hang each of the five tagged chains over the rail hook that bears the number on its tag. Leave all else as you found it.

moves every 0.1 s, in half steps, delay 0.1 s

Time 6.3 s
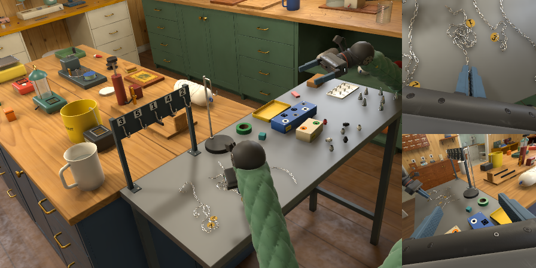C532 R580650571404519478477498597110e723714629 L508690473491588547598500520005e539711345

L483408533504484503500
L485418528503484501500
L487428524504484500500
L489434519504484503500
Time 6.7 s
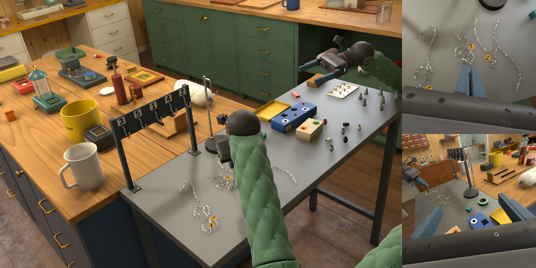C532 R580650571404519478477498597110e723714629 L503672479485588546595501530005e532681344

L490440516504486503500e521332479
L492440515504486503500e519358493
L491440518503484501500e515378504
L486422521504478503500
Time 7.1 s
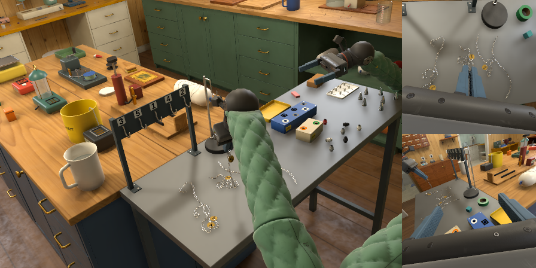C532 R580650571404519478477498597110e723714629 L501660483479587546592501540005e535650340

L478402524504472503500
L467394523504470503500
L453402521505470502500
L427420520506468504500
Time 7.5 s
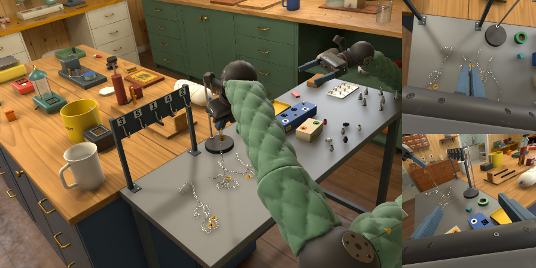C532 R580650571404519478477498597110e723714629 L496642488470585542583501556005e540622344

L411440518504468504500
L400460518504470504500e497434562
L394472521504472504500
L393484528504474504500
